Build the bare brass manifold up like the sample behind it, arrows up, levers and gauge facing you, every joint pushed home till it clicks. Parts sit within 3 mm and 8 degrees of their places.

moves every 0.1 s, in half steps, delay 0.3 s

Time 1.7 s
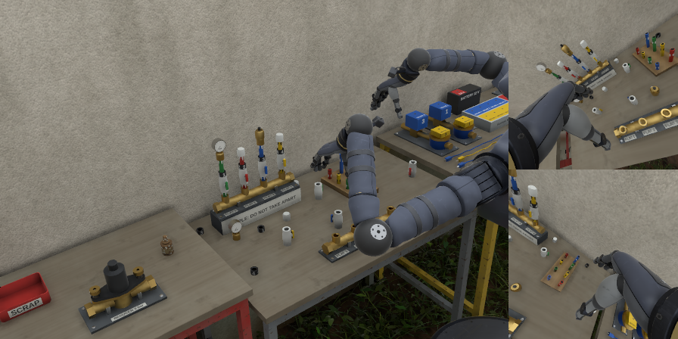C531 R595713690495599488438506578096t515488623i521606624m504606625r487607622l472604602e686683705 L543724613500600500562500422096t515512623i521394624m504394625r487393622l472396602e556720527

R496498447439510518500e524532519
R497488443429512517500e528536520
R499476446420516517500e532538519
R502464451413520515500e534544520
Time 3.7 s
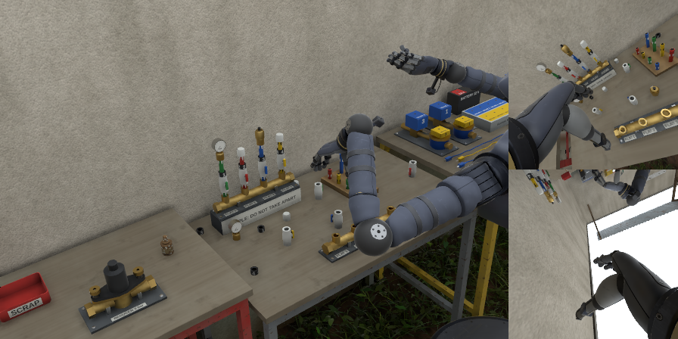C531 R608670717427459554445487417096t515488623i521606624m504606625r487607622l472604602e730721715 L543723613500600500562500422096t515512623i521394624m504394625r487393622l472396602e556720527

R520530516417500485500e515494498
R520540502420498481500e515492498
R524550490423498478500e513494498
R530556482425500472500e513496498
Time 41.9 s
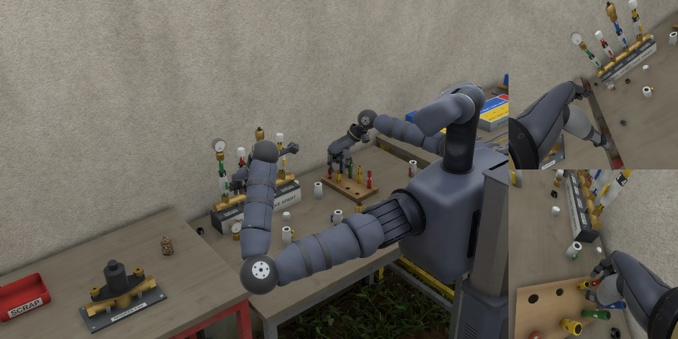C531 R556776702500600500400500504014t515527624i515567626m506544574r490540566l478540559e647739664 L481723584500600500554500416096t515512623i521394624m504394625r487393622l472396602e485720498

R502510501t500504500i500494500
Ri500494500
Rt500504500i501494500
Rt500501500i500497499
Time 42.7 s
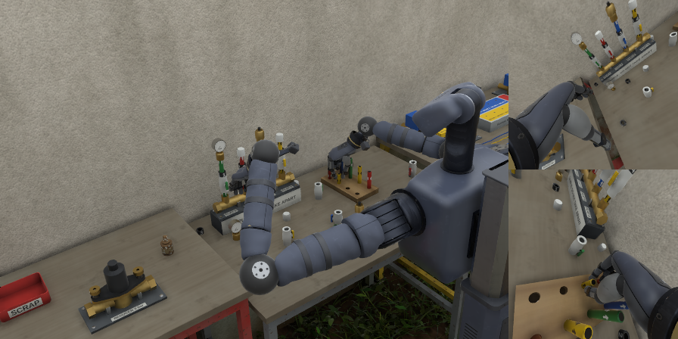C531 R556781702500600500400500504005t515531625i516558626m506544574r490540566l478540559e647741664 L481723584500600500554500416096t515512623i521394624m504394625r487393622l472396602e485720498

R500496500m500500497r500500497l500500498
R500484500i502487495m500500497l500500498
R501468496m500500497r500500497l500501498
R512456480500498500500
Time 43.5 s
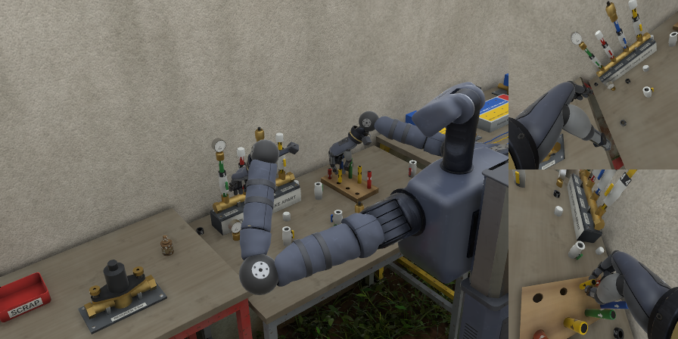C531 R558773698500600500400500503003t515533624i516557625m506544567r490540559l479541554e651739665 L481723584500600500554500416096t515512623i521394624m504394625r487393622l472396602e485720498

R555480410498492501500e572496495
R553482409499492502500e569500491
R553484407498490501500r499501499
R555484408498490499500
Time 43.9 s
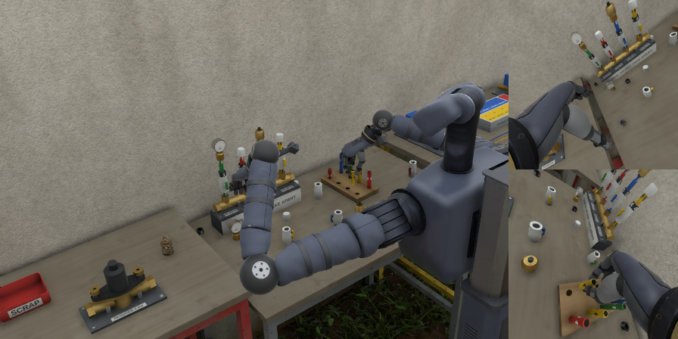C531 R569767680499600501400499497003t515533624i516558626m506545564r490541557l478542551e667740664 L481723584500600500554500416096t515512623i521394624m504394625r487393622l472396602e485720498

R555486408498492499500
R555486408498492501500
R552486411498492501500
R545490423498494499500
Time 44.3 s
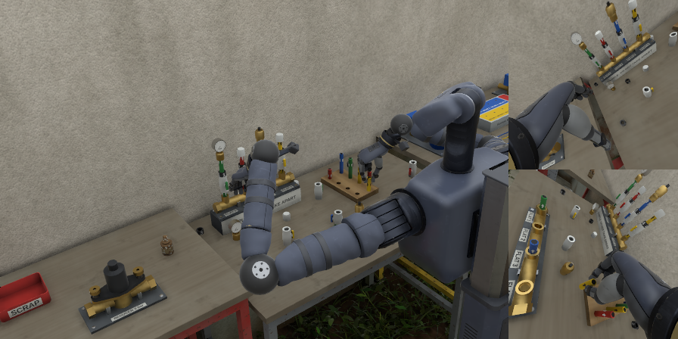C531 R580763660498600501400498491003t515533624i516558626m506545563r490542556l478542551e680740661 L481723584500600500554500416096t515512623i521394624m504394625r487393622l472396602e485720498

R535494441498496499500
R519496468
hold
hold
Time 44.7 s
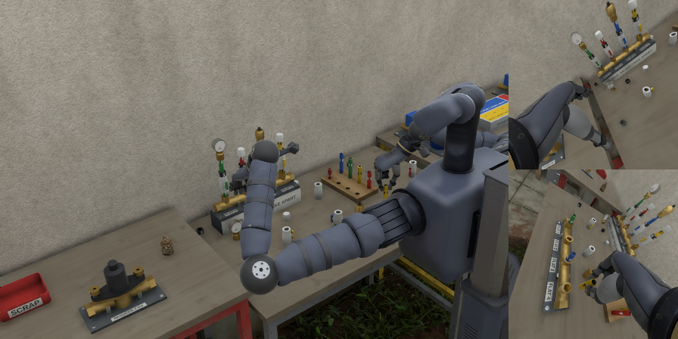C531 R590761644498600501401498487003t515533624i516558626m506545563r490542556l478542551e690738658 L481723584500600500554500416096t515512623i521394624m504394625r487393622l472396602e485720498

hold
R500500500
hold
R503504497
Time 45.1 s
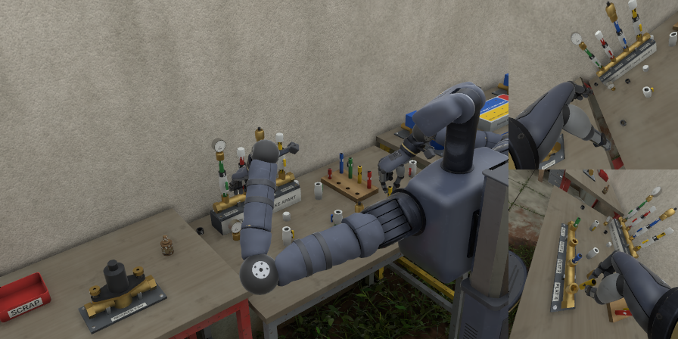C531 R591761642498600500401498487003t515533624i516558626m506545563r490542556l478542551e690738658 L481723584500600500554500416096t515512623i521394624m504394625r487393622l472396602e485720498

R505514491
R507518490501500498500
R507516490
R504516493
R503518497
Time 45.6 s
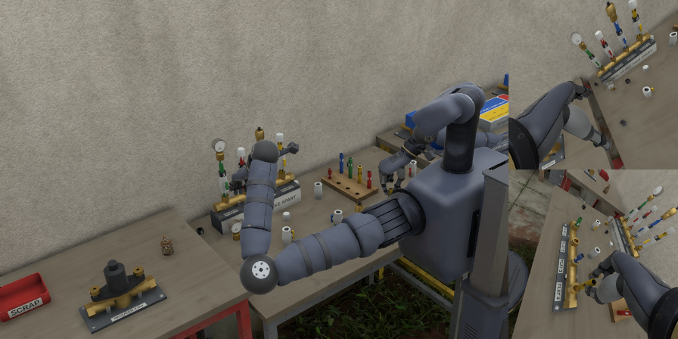C531 R592763641498600500401498487003t515533624i516558626m506545563r490542556l478542551e691739657 L481723584500600500554500416096t515512623i521394624m504394625r487393622l472396602e485720498

R502518501
R500518500
R500512500
hold
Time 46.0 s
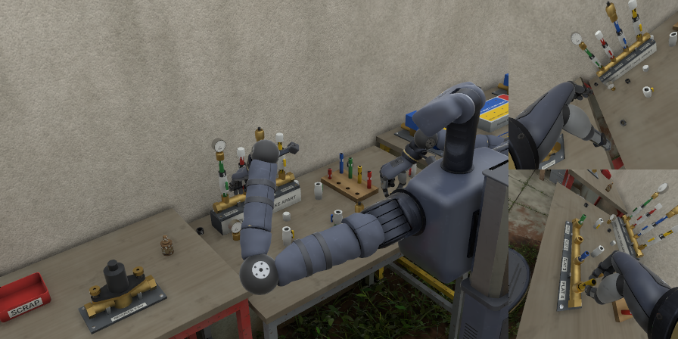C531 R592767640499600500401499487003t515533624i516558626m506545563r490542556l478542551e692740656 L481723584500600500554500416096t515512623i521394624m504394625r487393622l472396602e485720498

R500502500
hold
hold
R502506501
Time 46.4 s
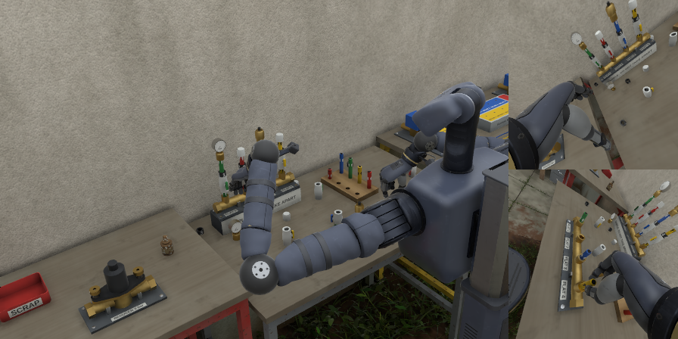C531 R592769640498600500401498487003t515533624i516558626m506545563r490542556l478542551e693740656 L481723584500600500554500416096t515512623i521394624m504394625r487393622l472396602e485720498

R502512501t501509497i502491497r500501500
R500510500t500503499i500497499
R500504500t500499500i500501500r500499500
R500502500t500498500i499502500r500499500
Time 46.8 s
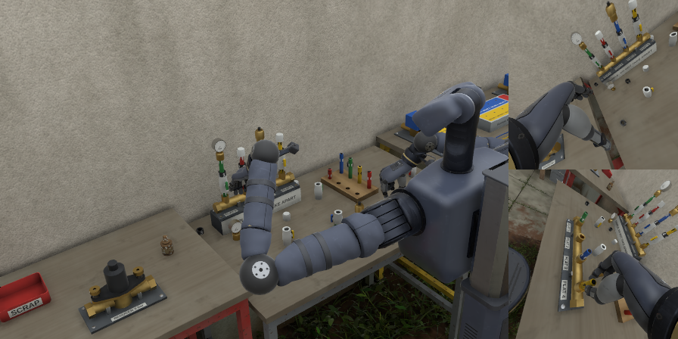C531 R592770640498600500401498487003t515533624i516558626m506545563r490542556l478542551e693741655 L481723584500600500554500416096t515512623i521394624m504394625r487393622l472396602e485720498

Rt500497500i500503500
Rt500496500i499504500
Rt500495500i499507500m500500502r500500503l500498504
Rt500498500m500499507r500499503l500499503
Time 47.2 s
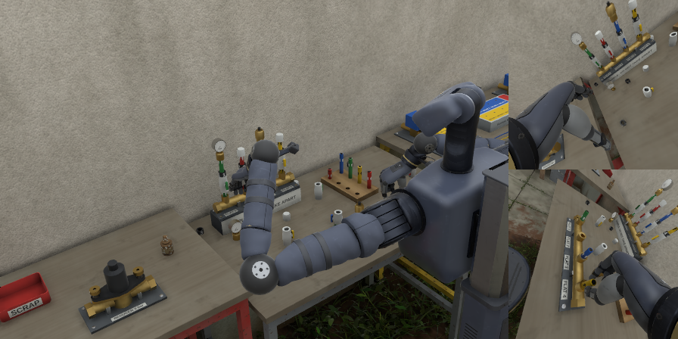C531 R592771640499600500401499487006t515531624i516560626m506545563r490542556l478542551e693741655 L481723584500600500554500416096t515512623i521394624m504394625r487393622l472396602e485720498

Ri500503499m500500506r500499507l501498506
R500496500m500500503l500500503
R500484500m500500502l500500503
R499468502t500499500m500500502r500500502l500500502
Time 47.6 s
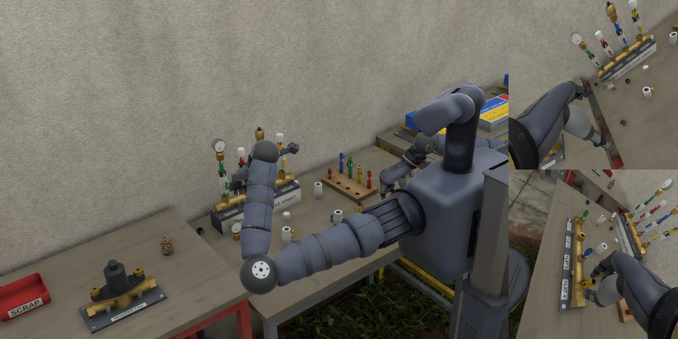C531 R592771640499600500401499487013t515527624i515567626m506544569r490541560l478540555e693741655 L481723584500600500554500416096t515512623i521394624m504394625r487393622l472396602e485720498

R489456518m500501503r500500502
R477454537500502500500m500500502r500500502
R461468564501504498500m500500502l501500501
R449486585501506498500m500500502r500500501
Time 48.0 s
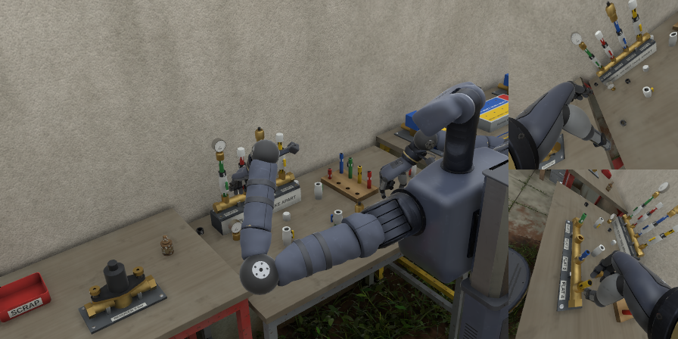C531 R591765641498600500401498487013t515527624i515566625m506544571r490540564l478540558e691739657 L481723584500600500554500416096t515512623i521394624m504394625r487393622l472396602e485720498

R444498594500506500500
R444502596500506500500m500500502l500499501
R444504596500508500500e439494518
R444508594502508501500
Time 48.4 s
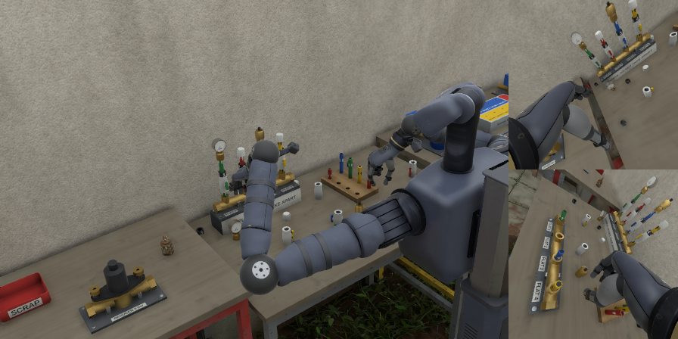C531 R582760658499600500400499490014t515527624i515566625m507544573r490540566l479540559e680739662 L481723584500600500554500416096t515512623i521394624m504394625r487393622l472396602e485720498

R444510596502508501500
R442512596502508501500
R442514594502508501500
R444518594502508499500
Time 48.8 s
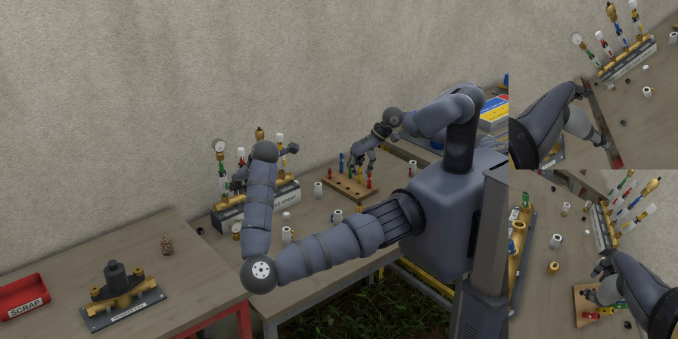C531 R571761676499600500400499495013t515527624i515566625m507544574r490540566l478539560e670738664 L481723584500600500554500416096t515512623i521394624m504394625r487393622l472396602e485720498

R446522595502506499500
R447524591502506501500
R456528575502506501500
R468530553
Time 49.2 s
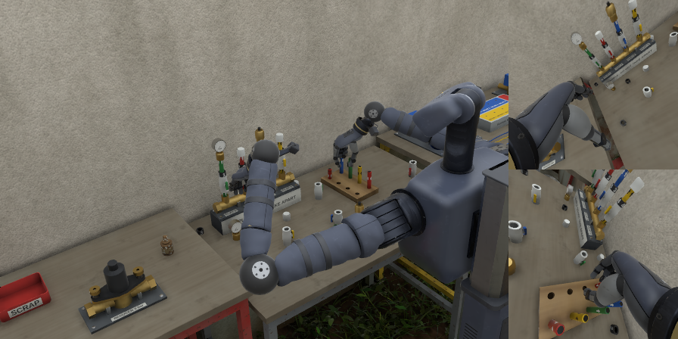C531 R559765696500600499400500500013t515527624i515566625m507544574r490540566l478539560e654736666 L481723584500600500554500416096t515512623i521394624m504394625r487393622l472396602e485720498

R484520529
hold
R501500502502502501500
hold
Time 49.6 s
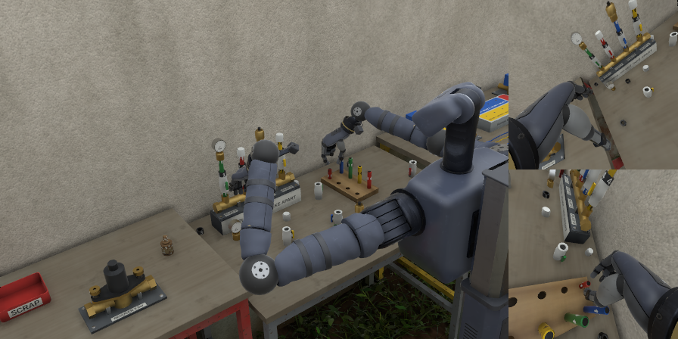C531 R550770711500600499400500503013t515527624i515566625m507544574r490540566l478539560e635732664 L481723584500600500554500416096t515512623i521394624m504394625r487393622l472396602e485720498

hold
hold
hold
R493514504
R485528508
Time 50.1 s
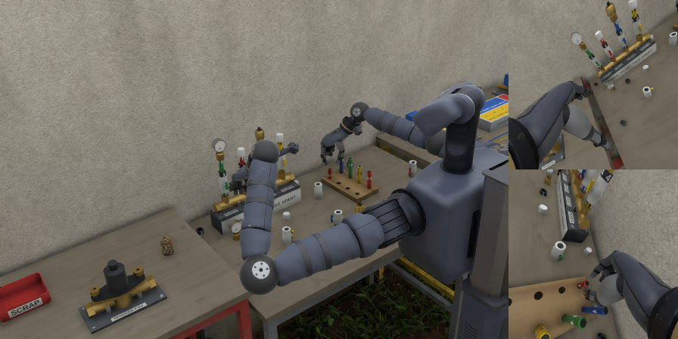C531 R550770711500600500400500504013t515527624i515566625m507544574r490540566l478539560e635732664 L481723584500600500554500416096t515512623i521394624m504394625r487393622l472396602e485720498

R486538506
R493542502t500503500i500498500
R500536500t500504500i500497500
R502522501
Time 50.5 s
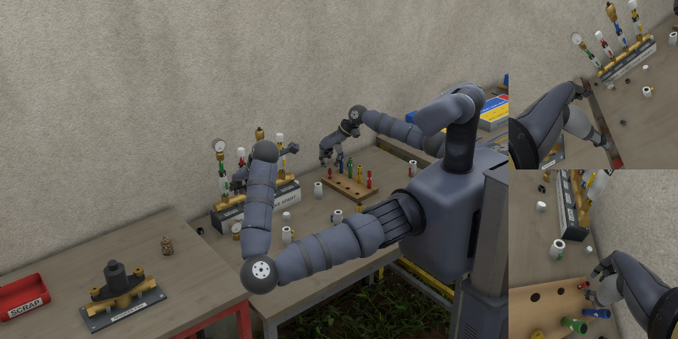C531 R548775712500600500400500504013t515527624i515566625m507544574r490540566l478539560e631733663 L481723584500600500554500416096t515512623i521394624m504394625r487393622l472396602e485720498

R500510500t500504500i500497500
Ri500497500
Rt500503500
Rt500503500i500497500
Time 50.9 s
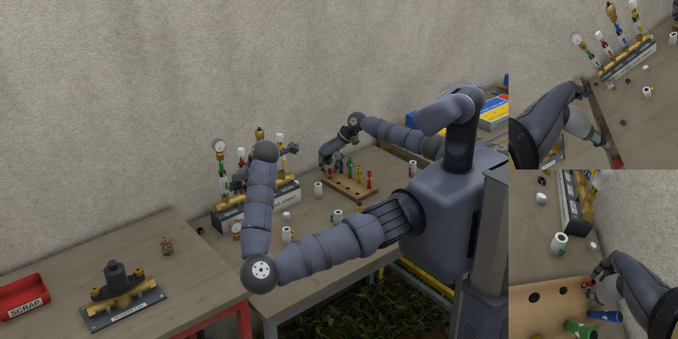C531 R548781712500600500400500504008t515531624i515564625m507544574r490540566l478539560e630735662 L481723584500600500554500416096t515512623i521394624m504394625r487393622l472396602e485720498

Rt500503500i500497500
Rt500504500i500497500
Rt500502499
Rt500507498i501493498m500500498r500500498l500501498
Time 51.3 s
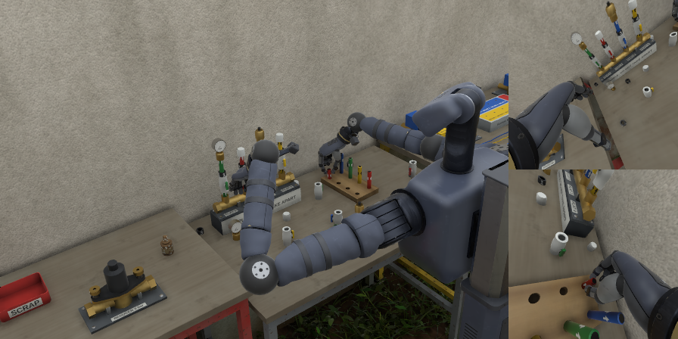C531 R548781712500600500400500504004t515533624i515561625m507544574r490540566l478539560e630735662 L481723584500600500554500416096t515512623i521394624m504394625r487393622l472396602e485720498

R502498501t501511496i502489496m500500497r500500497l501500497
R502486501i502489496l501501497
R501470496t501512496i502488496m500500497r500500497l501501497
R502456478m500500497r500500497e528490512
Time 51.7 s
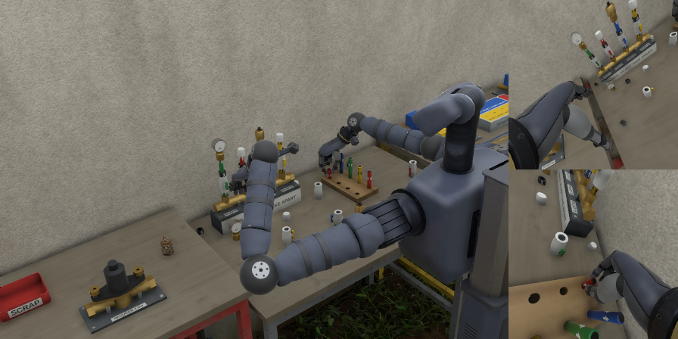C531 R548781712500600500400500504002t515534624i516560625m507544573r490540564l478539558e630735662 L481723584500600500554500416096t515512623i521394624m504394625r487393622l472396602e485720498

R505452454m500500497l500500498
R508458427m500500497r500500497l500500498
R512468408
R514476400m500500497r500501497l500501498
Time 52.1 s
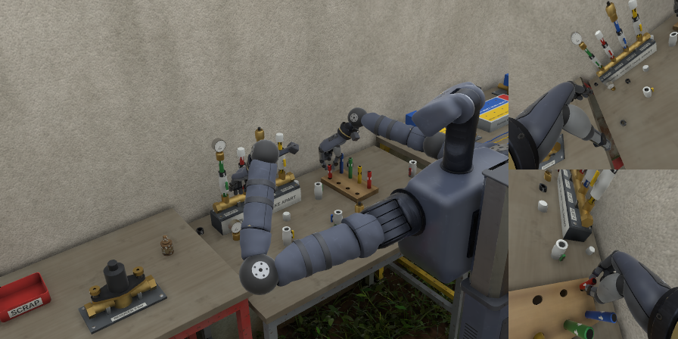C531 R548773707500600500400500504002t515535624i516560625m507544569r490540561l479540555e636734664 L481723584500600500554500416096t515512623i521394624m504394625r487393622l472396602e485720498

R512478398
R511480395498500501500m500500497r500501498l500501498
R511482395e533508501
R512484398499498502500m500500497r500501498l500501498
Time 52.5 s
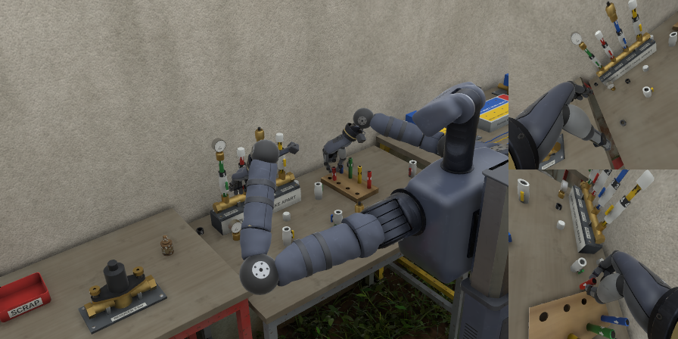C531 R551767687500600501400500504002t515535624i516560625m507544566r490541558l478541553e648738665 L481723584500600500554500416096t515512623i521394624m504394625r487393622l472396602e485720498

R512484398
R512486398
R513488396m500501500r499501500
R513490396
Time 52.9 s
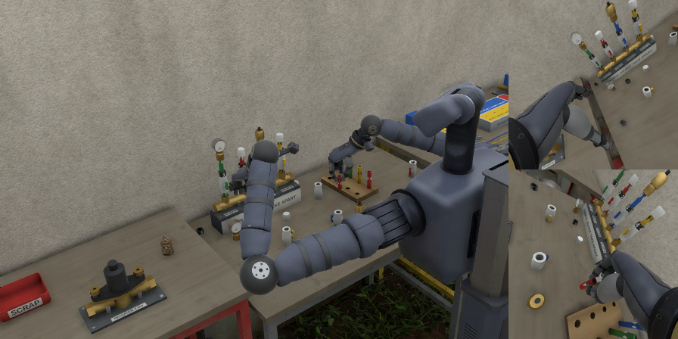C531 R553763665499600501400498504002t515535624i516560625m507544563r490542556l478542551e654740665 L481723584500600500554500416096t515512623i521394624m504394625r487393622l472396602e485721498

R511492395
R511496395
R512500399
R511508418
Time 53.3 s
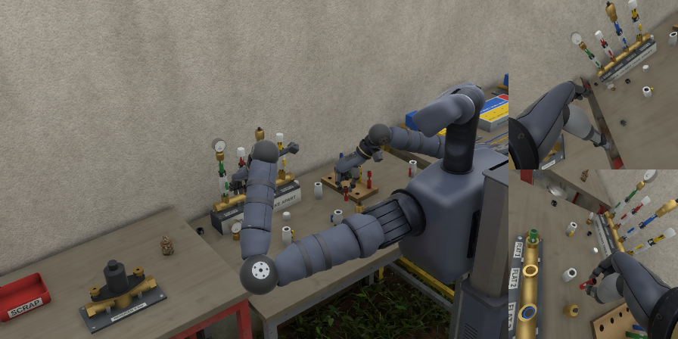C531 R556761642498600501400498504002t515535624i516560625m507545563r490542556l478542551e652742664 L481723584500600500554500416096t515512623i521394624m504394625r487393622l472396602e485721498

R509514440
R504510466498500501500
hold
hold
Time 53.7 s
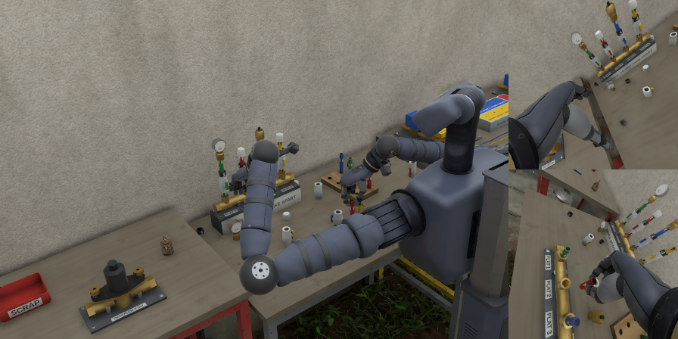C531 R558763624498600501400498504002t515535624i516560625m507545563r490543556l478542551e647745662 L481723584500600500554500416096t515512623i521394624m504394625r487393622l472396602e485721498

hold
R503504490501500502500
R506508479501500504500
R509508476501500504500
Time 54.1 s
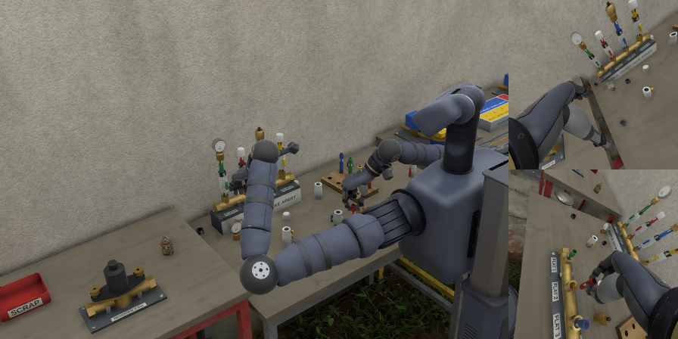C531 R558763623498600500400498504002t515535624i516560625m507545563r490543556l478542551e647746662 L481723584500600500554500416096t515512623i521394624m504394625r487393622l472396602e485721498

R508508479501500504500
R503512488
R501516496
R500518500
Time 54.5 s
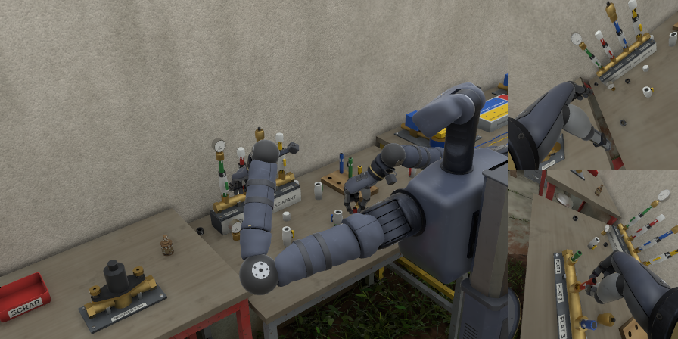C531 R560765618495600501400494504002t515535624i516560625m507545563r490543556l478542551e647749660 L481723584500600500554500416096t515512623i521394624m504394625r487393622l472396602e485721498

R500516500
R500510500t502511497
hold
hold
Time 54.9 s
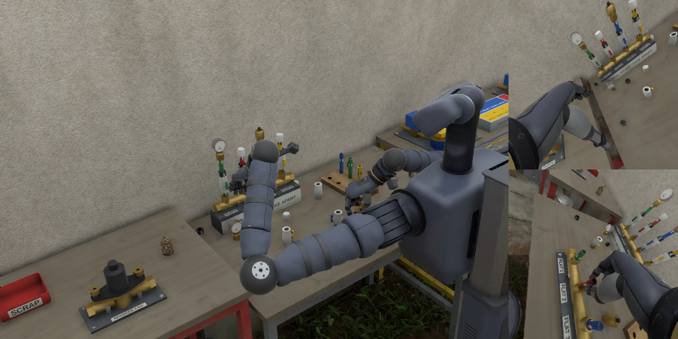C531 R559768618494600501400494504002t515535624i516560625m507545563r490543556l478542551e648751660 L481723584500600500554500416096t515512623i521394624m504394625r487393622l472396602e485721498

hold
R502506501
R502512501t501509497i501491497
R500510500t500503499i500497499
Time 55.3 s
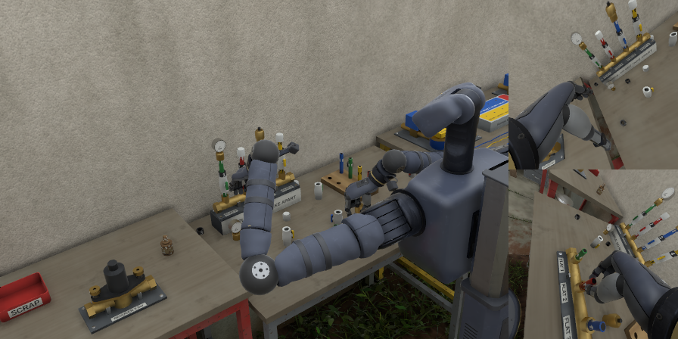C531 R559769618494600500400494504002t516535624i516560625m507545563r490543556l478542551e649751659 L481723584500600500554500416096t515512623i521394624m504394625r487393622l472396602e485721498

R500506500t500499500i500501500
R500502500t500498500i500502500
Rt500497500i500503500
Rt500496500i500504500
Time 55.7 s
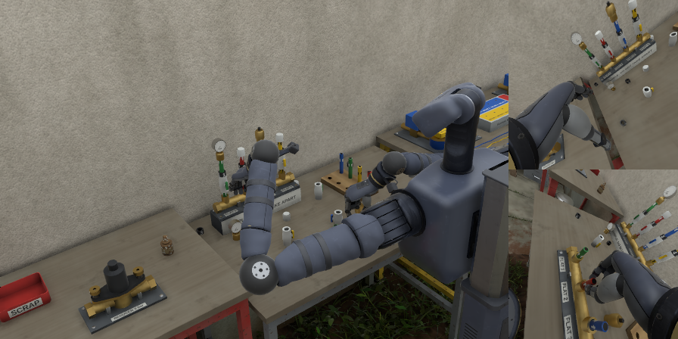C531 R560770618494600501400494504003t516534624i516560625m507545563r490543556l478542551e649752659 L481723584500600500554500416096t515512623i521394624m504394625r487393622l472396602e485721498

Rt500496500
Rt500496500m500501503r500498503l500499501
Rm500498507r500498506l501498505
R500496500i500501500m499498507r500499505l500498504
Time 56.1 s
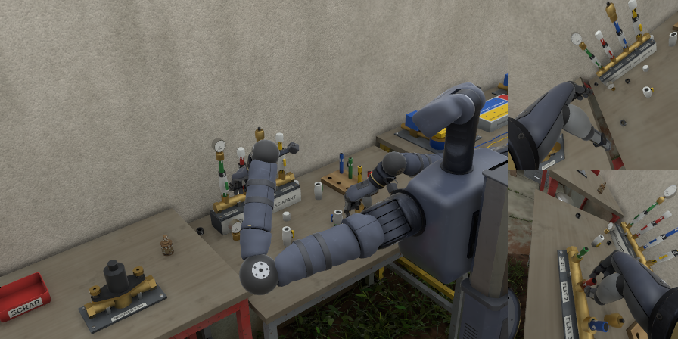C531 R560771618494600500400494504010t515530624i516565625m507545563r490543556l478542551e649752659 L481723584500600500554500416096t515512623i521394624m504394625r487393622l472396602e485721498

R500484500m499500504r500500503l501498506
R501468502t500495500i500505500m499501503r500500502
R514458516500504500500t500493500i500507500m500500502r500500502l501499504
R528456535500508500500m500500502r500500502
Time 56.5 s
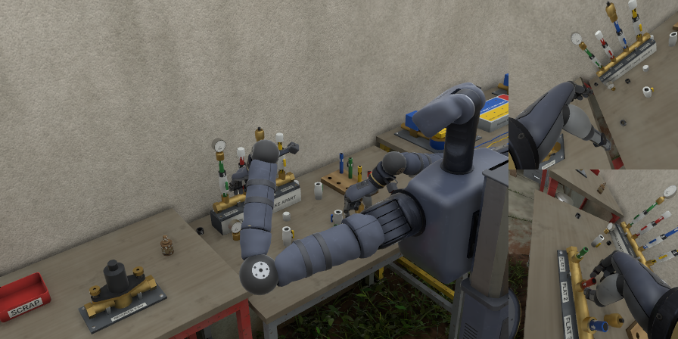C531 R560769618494600500400494504012t515528624i516566625m506544570r490541561l478540555e649751659 L481723584500600500554500416096t515512623i521394624m504394625r487393622l472396602e485721498

R545470563501512498500i499503500m500500502r500500502
R558484581499518498500m500500502r500500502e588472512
R564494589498522499500
R564498589500522500500r500500501
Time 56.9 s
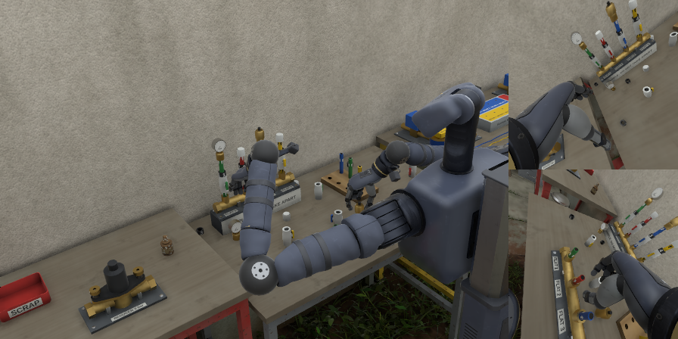C531 R565761625495600501401495509022t515521624i516573625m506544572r490541564l479539559e654746662 L481723584500600500554500416096t515512623i521394624m504394625r487393622l472396602e485721498

R564500589501522498500m500500501
R564500589499524498500
R564504589499526498500
R564504589501526498500
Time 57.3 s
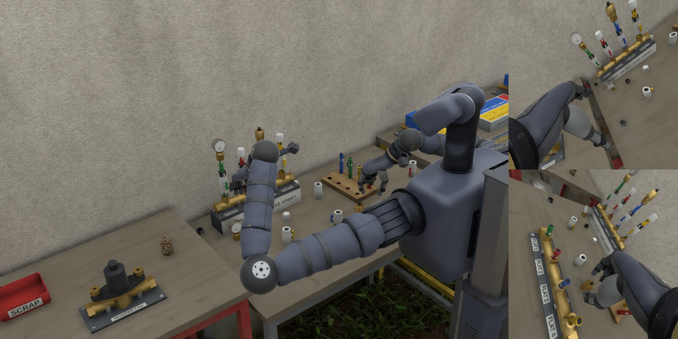C531 R579760644495600501403495525022t515521624i515573625m506544574r490541565l479539559e676741662 L481723584500600500554500416096t515512623i521394624m504394625r487393622l472396602e485720497

R564506589501526498500
R564506589501526498500
R564506589501526498500
R564508589499526498500
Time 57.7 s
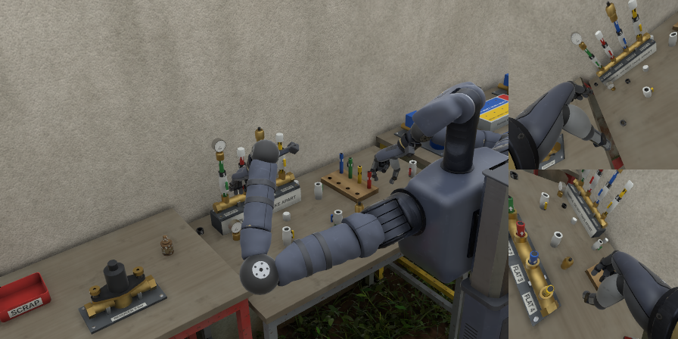C531 R593761664497600501410497543022t515521624i515573625m506544574r490541565l479539559e693736657 L481723584500600500554500416096t515512623i521394624m504394625r487393622l472396602e485720497

R564508589499526498500
R565510587501526498500
R562512588501524498500
R562514588500524500500
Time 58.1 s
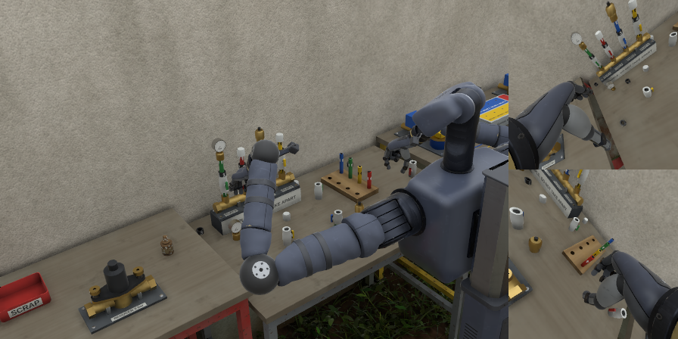C531 R607763683499600501420499560022t515521624i515573625m506544574r490541565l479539559e704731652 L481723584500600500554500416096t515512623i521394624m504394625r487393622l472396602e485720497

R562516588500522500500
R561518584501520498500e512488493
R551524569501516498500
R538524550500512500500
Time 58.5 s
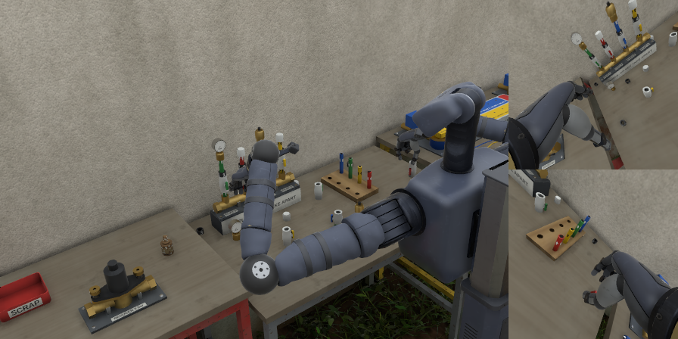C531 R620766702499600501432499573022t515521624i515573625m506544574r490541565l479539559e709728649 L481723584500600500554500416096t515512623i521394624m504394625r487393622l472396602e485720498

R521516527500506500500
R507504510
hold
hold
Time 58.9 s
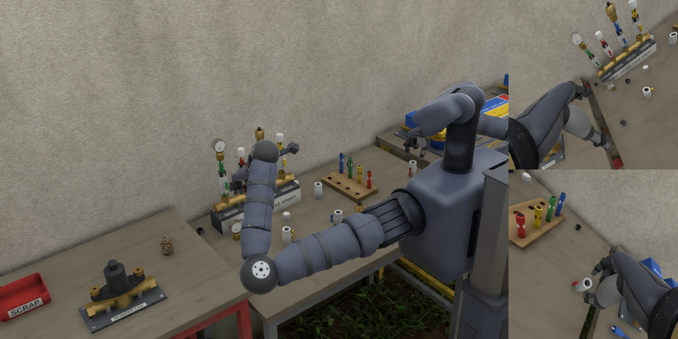C531 R629770713500600500438500579022t515521624i515573625m506544574r490541565l479539559e710727648 L481723584500600500554500416096t515512623i521394624m504394625r487393622l472396602e485720497

hold
hold
R494512507
R492524512
R493534510
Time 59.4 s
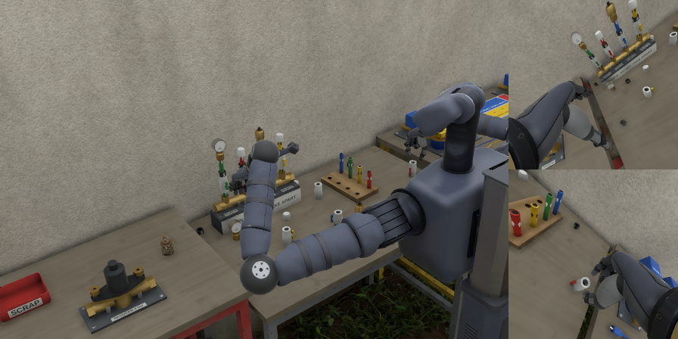C531 R629770713500600500438500579022t515521624i515573625m506544574r490541565l479539559e710727649 L481723584500600500554500416096t515512623i521394624m504394625r487393622l472396602e485720498

R496538505t500503500i500496500
R499530502t500504500i500495500
R500520500
R500510500t500503500i500495500
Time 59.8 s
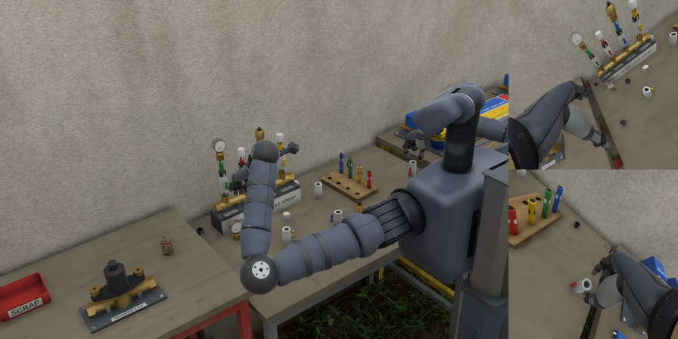C531 R628776715500600500438500579022t515521624i515573625m506544574r490541565l479539559e708730649 L481723584500600500554500416096t515512623i521394624m504394625r487393622l472396602e485720498

Rt500503500i500495500
Rt500503500i500495500
Rt499503500i500495500
Rt500499500i500499500
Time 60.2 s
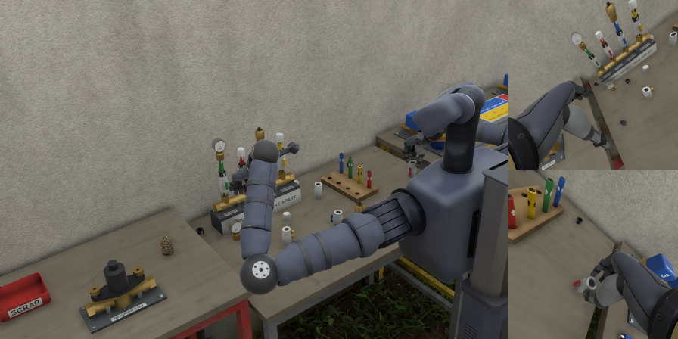C531 R628779715500600500438500579015t515525624i515567625m506544574r490541565l479539559e708731649 L481723584500600500554500416096t515512623i521394624m504394625r487393622l472396602e485720498

Rt500504499i501494498m500500499
Rt501510498i501490497m500500497r500500497l500501498
Rt502514497i502488496l501500497
R500498500t501513497m500500497
